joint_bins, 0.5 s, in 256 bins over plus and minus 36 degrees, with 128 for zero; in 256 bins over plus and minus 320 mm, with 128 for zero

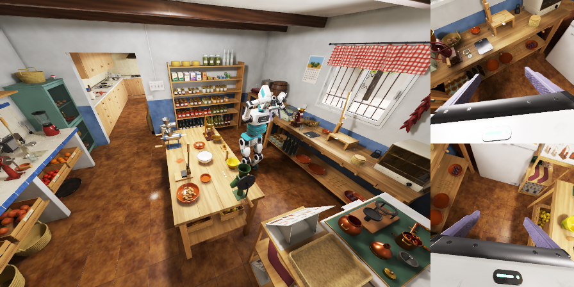R joints 152 20 -94 98 -60 93 -102, 382 -39 446, 51 0 -86, 0 -100 0, 128. L joints 7 147 55 126 -52 108 -64, 268 293 428, 35 61 -71, 86 -50 0, 128. Torso joints 371. Base. Camera 1532 -1443 1172, -75 37 -55, 43 90 1

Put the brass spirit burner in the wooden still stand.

128 128 128 128 128 128 128 255 128 128 128 128 128 128 128 255 128 194 128 128
